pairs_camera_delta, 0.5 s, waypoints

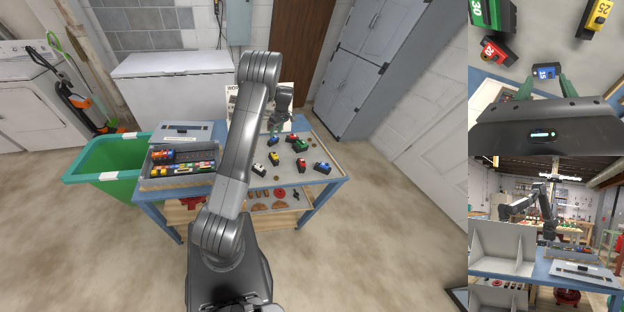R 238 -133 894, 0 68 74, -81 43 -40, 53. Camera 667, 0 -67 -74

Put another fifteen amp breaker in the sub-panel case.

position x=-2 y=+23 z=+26
